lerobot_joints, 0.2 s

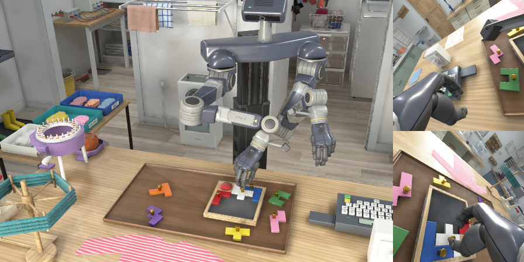R joints 34 85 -99 96 52 -107 114, 496 -231 78, -8 -10 -99, 55 -84 4, 29, tips 15 24 124, 24 68 126, 7 69 125, -10 40 65, -21 39 59. L joints -51 49 37 100 -32 -98 -9, 521 40 149, 0 0 -100, -99 11 0, 28, tips 15 -25 125, 23 -68 125, 6 -68 125, -10 -40 66, -21 -39 59. Torso joints 624. Base. Camera 1776 -676 999, -87 18 -46, 21 98 -3
{"right_j1.pos": 34.2, "right_j2.pos": 84.9, "right_j3.pos": -98.5, "right_j4.pos": 95.8, "right_j5.pos": 52.2, "right_j6.pos": -106.6, "right_j7.pos": 114.3, "right_grip.pos": 30, "right_thumb_x.pos": 15.2, "right_thumb_y.pos": 24.4, "right_thumb_z.pos": 124.3, "right_index_x.pos": 24.1, "right_index_y.pos": 68.4, "right_index_z.pos": 125.6, "right_middle_x.pos": 6.9, "right_middle_y.pos": 68.7, "right_middle_z.pos": 125.3, "right_ring_x.pos": -10.0, "right_ring_y.pos": 40.0, "right_ring_z.pos": 64.8, "right_little_x.pos": -21.4, "right_little_y.pos": 38.9, "right_little_z.pos": 59.2, "left_j1.pos": -50.6, "left_j2.pos": 48.7, "left_j3.pos": 37.0, "left_j4.pos": 99.8, "left_j5.pos": -31.8, "left_j6.pos": -98.0, "left_j7.pos": -8.8, "left_grip.pos": 29, "left_thumb_x.pos": 14.7, "left_thumb_y.pos": -25.1, "left_thumb_z.pos": 124.6, "left_index_x.pos": 23.3, "left_index_y.pos": -68.4, "left_index_z.pos": 125.1, "left_middle_x.pos": 5.8, "left_middle_y.pos": -68.2, "left_middle_z.pos": 125.1, "left_ring_x.pos": -10.1, "left_ring_y.pos": -40.0, "left_ring_z.pos": 65.9, "left_little_x.pos": -21.4, "left_little_y.pos": -39.0, "left_little_z.pos": 59.5, "t1.pos": 624.2, "forward.pos": 0.0, "left.pos": 0.0, "turn_left.pos": 0.0}

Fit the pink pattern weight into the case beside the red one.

{"right_j1.pos": 27.7, "right_j2.pos": 87.1, "right_j3.pos": -98.0, "right_j4.pos": 84.2, "right_j5.pos": 55.3, "right_j6.pos": -103.5, "right_j7.pos": 114.7, "right_grip.pos": 29, "right_thumb_x.pos": 15.1, "right_thumb_y.pos": 24.7, "right_thumb_z.pos": 124.3, "right_index_x.pos": 24.1, "right_index_y.pos": 68.3, "right_index_z.pos": 125.6, "right_middle_x.pos": 6.8, "right_middle_y.pos": 68.7, "right_middle_z.pos": 125.3, "right_ring_x.pos": -10.0, "right_ring_y.pos": 40.0, "right_ring_z.pos": 66.3, "right_little_x.pos": -21.0, "right_little_y.pos": 39.0, "right_little_z.pos": 58.5, "left_j1.pos": -50.6, "left_j2.pos": 48.8, "left_j3.pos": 37.0, "left_j4.pos": 99.7, "left_j5.pos": -31.8, "left_j6.pos": -98.0, "left_j7.pos": -8.8, "left_grip.pos": 30, "left_thumb_x.pos": 14.7, "left_thumb_y.pos": -24.8, "left_thumb_z.pos": 124.7, "left_index_x.pos": 23.2, "left_index_y.pos": -68.6, "left_index_z.pos": 125.2, "left_middle_x.pos": 5.8, "left_middle_y.pos": -68.4, "left_middle_z.pos": 125.1, "left_ring_x.pos": -10.1, "left_ring_y.pos": -40.0, "left_ring_z.pos": 65.8, "left_little_x.pos": -21.2, "left_little_y.pos": -39.2, "left_little_z.pos": 59.5, "t1.pos": 623.6, "forward.pos": -0.1, "left.pos": 0.3, "turn_left.pos": 0.0}
